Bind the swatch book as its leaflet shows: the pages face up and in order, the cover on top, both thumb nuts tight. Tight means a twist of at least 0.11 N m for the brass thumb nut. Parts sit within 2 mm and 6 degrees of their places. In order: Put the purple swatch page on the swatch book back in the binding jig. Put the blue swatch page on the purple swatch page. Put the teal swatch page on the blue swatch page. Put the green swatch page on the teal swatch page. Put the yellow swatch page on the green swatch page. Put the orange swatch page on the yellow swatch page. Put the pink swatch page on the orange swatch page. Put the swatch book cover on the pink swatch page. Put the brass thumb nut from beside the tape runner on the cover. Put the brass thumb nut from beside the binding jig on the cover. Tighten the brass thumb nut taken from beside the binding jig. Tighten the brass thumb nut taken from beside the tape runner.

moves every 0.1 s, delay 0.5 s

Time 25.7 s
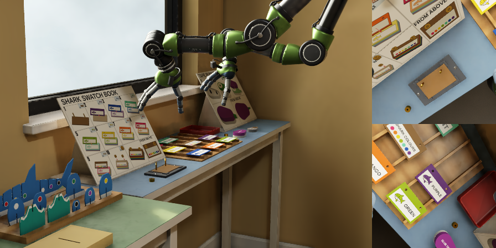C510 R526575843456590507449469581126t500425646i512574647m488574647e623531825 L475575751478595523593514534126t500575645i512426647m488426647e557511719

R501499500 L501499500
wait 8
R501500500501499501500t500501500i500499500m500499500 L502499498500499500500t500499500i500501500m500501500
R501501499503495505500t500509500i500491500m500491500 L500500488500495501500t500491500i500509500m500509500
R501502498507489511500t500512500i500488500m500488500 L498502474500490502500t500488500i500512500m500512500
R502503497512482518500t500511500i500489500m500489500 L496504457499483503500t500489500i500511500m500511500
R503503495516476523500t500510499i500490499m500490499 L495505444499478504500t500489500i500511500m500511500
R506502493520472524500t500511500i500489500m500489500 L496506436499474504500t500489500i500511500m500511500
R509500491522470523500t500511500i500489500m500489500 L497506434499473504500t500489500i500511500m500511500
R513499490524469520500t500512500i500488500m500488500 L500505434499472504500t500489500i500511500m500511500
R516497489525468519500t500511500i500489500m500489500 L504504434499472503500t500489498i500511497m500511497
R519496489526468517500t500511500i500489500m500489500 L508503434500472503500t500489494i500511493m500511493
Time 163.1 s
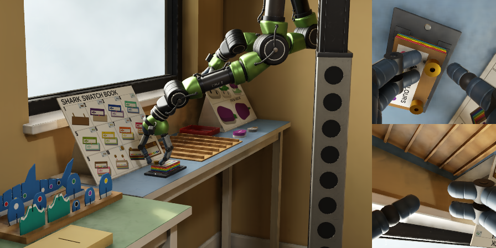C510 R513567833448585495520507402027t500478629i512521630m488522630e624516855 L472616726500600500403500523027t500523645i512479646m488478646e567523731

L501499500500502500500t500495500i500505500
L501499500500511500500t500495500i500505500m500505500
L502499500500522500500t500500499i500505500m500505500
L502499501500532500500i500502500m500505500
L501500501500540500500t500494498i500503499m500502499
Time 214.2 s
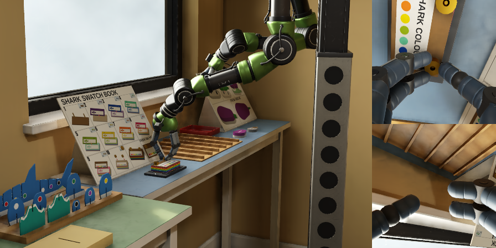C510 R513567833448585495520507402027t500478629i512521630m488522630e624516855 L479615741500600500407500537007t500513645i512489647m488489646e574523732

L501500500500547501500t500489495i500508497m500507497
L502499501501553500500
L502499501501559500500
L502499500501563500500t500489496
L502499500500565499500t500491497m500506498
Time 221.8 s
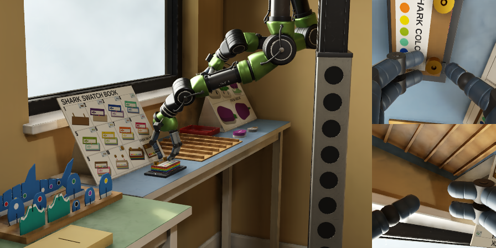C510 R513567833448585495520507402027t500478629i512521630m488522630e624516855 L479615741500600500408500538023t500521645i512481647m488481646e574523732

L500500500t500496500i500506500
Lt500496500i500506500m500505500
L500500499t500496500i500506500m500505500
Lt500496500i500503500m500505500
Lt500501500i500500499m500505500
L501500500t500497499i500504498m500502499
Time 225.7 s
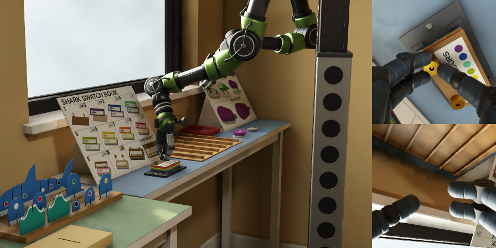C510 R513567833448585495520507402027t500478629i512521630m488522630e624516855 L480615740501600501524500403006t500512645i512489647m488489646e552522737

L501500500501551502500
L501500500501545501500
L501500500501539501500
L501500500501528501500
L501500500501516502500
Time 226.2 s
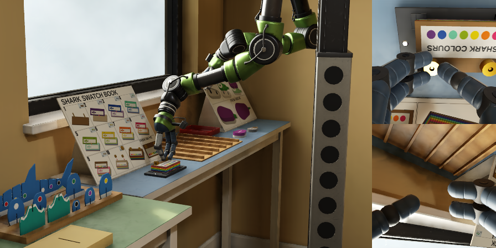C510 R513567833448585495520507402027t500478629i512521630m488522630e624516855 L479615740501600499433501426006t500512645i512490647m488489646e567523732

L501500500501506501500
hold
hold
hold
L501499500500500500500
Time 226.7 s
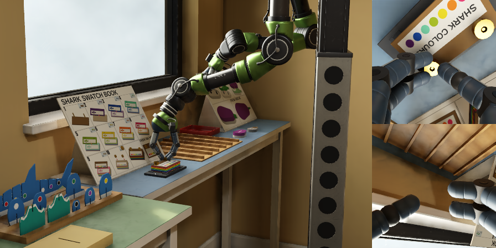C510 R513567833448585495520507402027t500478629i512521630m488522630e624516855 L479615740501600499403500478006t500513645i512490647m488489646e573523731

hold
hold
hold
Lt500495498i500505498m500504499
L501500499502499501500t500499500i500501500m500501500
Lt500501500i500499500m500499500
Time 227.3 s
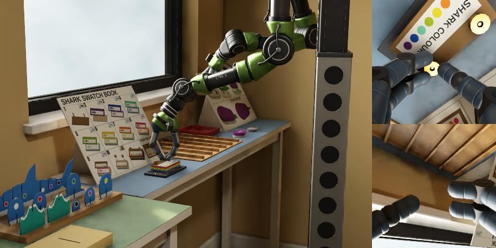C510 R513567833448585495520507402027t500478629i512521630m488522630e624516855 L479615740501600498402500481006t500513645i512490647m488490646e573523731

L501499499t500502500i500497500m500497500
L501499500t500503500i500496500m500496500
Lt500506500i500491500m500494500
Lt500507500m500494500
L500499500501499500500t500504500i500495500
Lt500501500
hold
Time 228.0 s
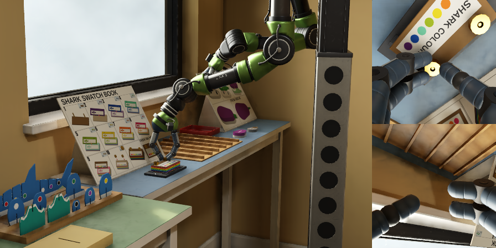C510 R513567833448585495520507402027t500478629i512521630m488522630e624516855 L479615740500600499402500481010t500515645i512488647m488487646e574523731

hold
hold
L501499500500496500500
L501499500500486500500
L501499500500475500500
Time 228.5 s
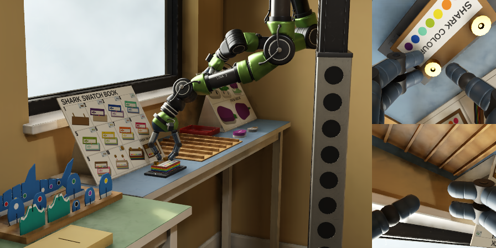C510 R513567833448585495520507402027t500478629i512521630m488522630e624516855 L479615740500600500402500480023t500521645i512481647m488481646e574523731

L501498499500465501500
L500498499500457501500
L501498499500451500500
L501498500500445500500
L501498500499441500500
L501499500499437500500
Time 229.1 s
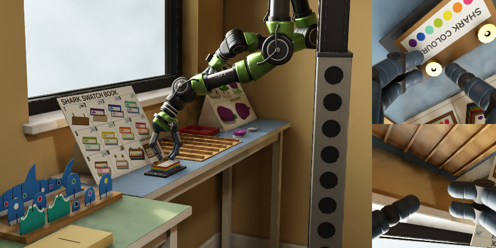C510 R513567833448585495520507402027t500478629i512521630m488522630e624516855 L480615740500600500410500456023t500521645i512481647m488481646e572523731

L501499500500435499500
L501499500500434499500
L502499500500434499500
L502499500500435499500
L502499501501435499500
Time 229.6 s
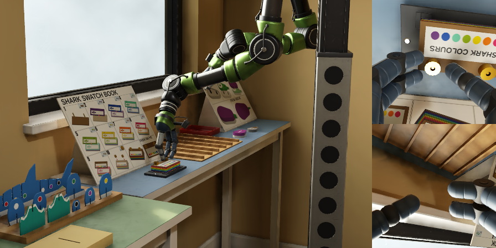C510 R513567833448585495520507402027t500478629i512521630m488522630e624516855 L480615740499600500474500403023t500521645i512481647m488481646e560523734

L502499501501434499500
L502499501501434499500
L502499501501434499500
L501499501501435499500
L501499501501435499500
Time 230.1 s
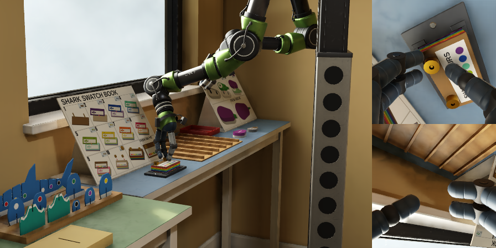C510 R513567833448585495520507402027t500478629i512521630m488522630e624516855 L480615740498600500568501427023t500521645i512481647m488481646e544520737

L500499501501435500500
L501499501501434500500
L500499500501434500500
L501500500501435500500
L500500500501435501500
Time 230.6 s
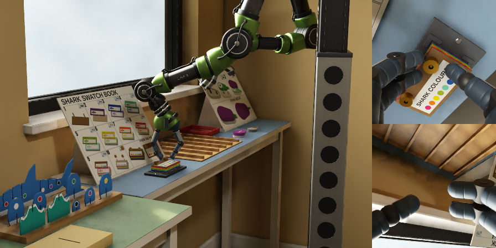C510 R513567833448585495520507402027t500478629i512521630m488522630e624516855 L480615741499600499598501519023t500521645i512481647m488481646e540519733

L500499500500435501500
L500499500500434501500
L500499500500435501500
L500500500500439501500
L500500500500444501500
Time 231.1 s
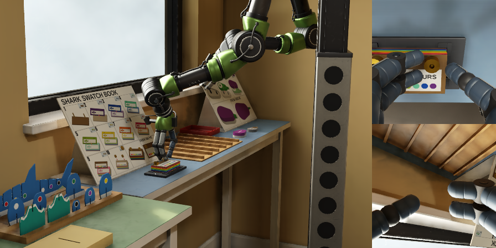C510 R513567833448585495520507402027t500478629i512521630m488522630e624516855 L480615741500600500535500593023t500521645i512481647m488481646e551522730

L500501499500449502500
L500501499499454502500
L501501499499460501500
L500501499500469501500
L500500500500482501500
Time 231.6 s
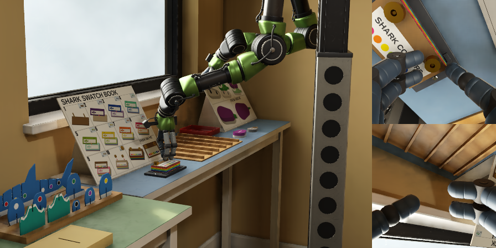C510 R513567833448585495520507402027t500478629i512521630m488522630e624516855 L480615741502600500443501582023t500521645i512481647m488481646e567523732

hold
hold
hold
hold
Lt500496500i500506499m500504500
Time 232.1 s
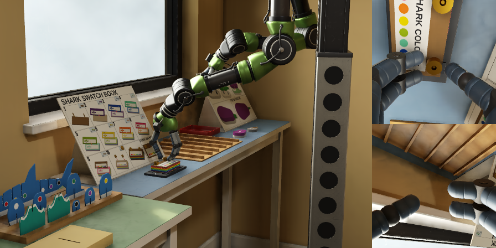C510 R513567833448585495520507402027t500478629i512521630m488522630e624516855 L479615741500600501408500539023t500521645i512481647m488481646e574523732

hold
L501500500t500496501i500506500
Lt500496500i500505500m500504500
Lt500495500i500504500m500504500
Lt500494500i500505500
Lt500500499i500500499m500504501
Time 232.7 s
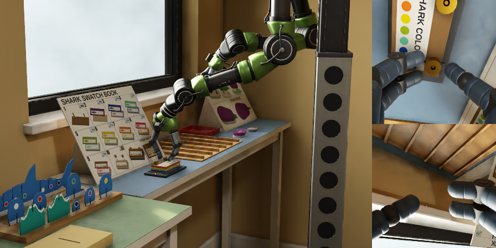C510 R513567833448585495520507402027t500478629i512521630m488522630e624516855 L479615741500600500407500538017t500518645i512484646m488483646e574523732

Lt500501499i500500499m500504500
L501500499i500500499m500505500
Lt500496499i500503499m500501499
Lt500492498i500505499m500502499
L500500500t500491497i500506498m500503498
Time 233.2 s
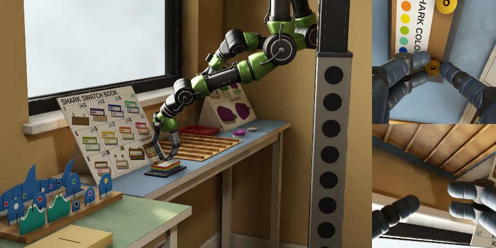C510 R513567833448585495520507402027t500478629i512521630m488522630e624516855 L479615741500600500407500538010t500515646i512488647m488488646e574523732

Lm500504498
Lt500492497i500506498m500505498
L501500500500504500500t500493498
L501500500500514500500
L502500500500525500500
L501500500500535500500
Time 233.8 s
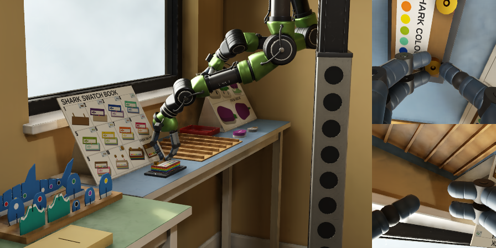C510 R513567833448585495520507402027t500478629i512521630m488522630e624516855 L479615741500600500407500538008t500514645i512488646m488489646e574523732

L501500500500542500500t500491497i500506498m500505498
L502500501501549500500i500507497
L502499501501554500500t500490496m500506497
L502500500501559500500i500508497
L502500500500562500500
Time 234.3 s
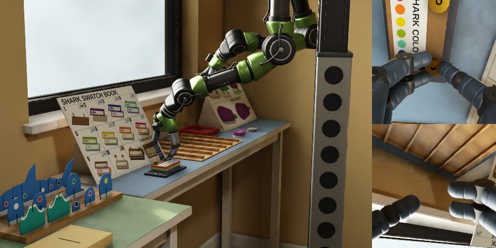C510 R513567833448585495520507402027t500478629i512521630m488522630e624516855 L479616741500600500417501555007t500514645i512489646m488490646e572523732

L502500500500565500500
L502500500500565499500
L502499499500565499500
L502499499500564499500
L502499499500561499500
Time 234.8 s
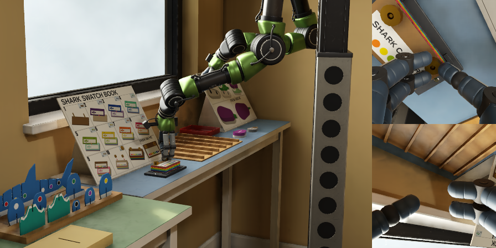C510 R513567833448585495520507402027t500478629i512521630m488522630e624516855 L480616741500600499482500598006t500513645i512489646m488491646e559523731

L502499499500556499500
L502499500500551499500
L502500500500546499500
L502500500500539499500
L502500499500531500500
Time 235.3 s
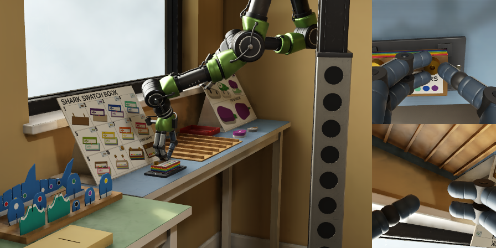C510 R513567833448585495520507402027t500478629i512521630m488522630e624516855 L480616741499600500573501568006t500513645i512489646m488490646e544520731

L502499500499518500500t500492497i500510496m500507498
hold
hold
L501500500500500500500
hold
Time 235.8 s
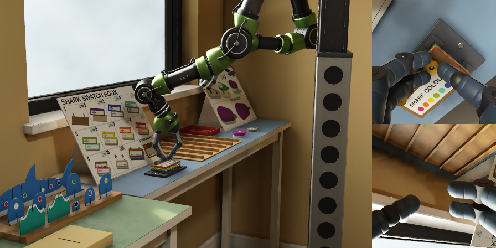C510 R513567833448585495520507402027t500478629i512521630m488522630e624516855 L480616740500600501600500502006t500512645i512488646m488489646e538518734

hold
L501501500t500491496i500512495m500510496
Lt500484492i500518491m500515493
L502502500t500481490i500520490m500517492
Lt500482491
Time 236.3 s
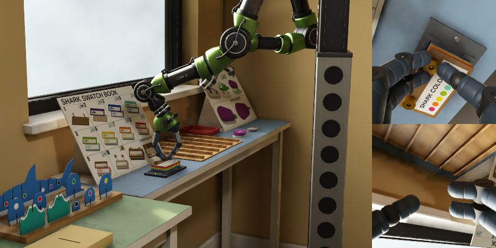C510 R513567833448585495520507402027t500478629i512521630m488522630e624516855 L480615740500600500600500491006t500512644i512488646m488489646e538518735

Lt500484493i500519491m500515493
L502503500500500500500t500487494i500515494
L502503500501506500500t500486493i500516493
L502503500501514500500
L502503500500522501500
L502503500500526501500
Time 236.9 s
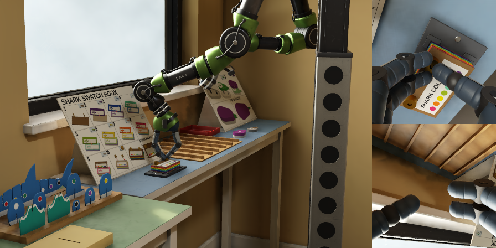C510 R513567833448585495520507402027t500478629i512521630m488522630e624516855 L480615740500600500600500491000t500506641i512490646m488492645e538518735

L502503499500526501500
L502503499500522500500
L502503500500514500500
hold
hold
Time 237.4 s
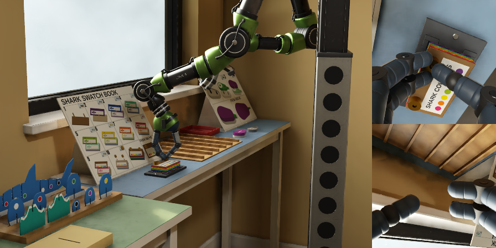C510 R513567833448585495520507402027t500478629i512521630m488522630e624516855 L480615740500600500596500472000t500506642i512490646m488492645e539518736

hold
L502503500501509501500
L502503499501519501500
L502503499501528500500
L502503499500533500500
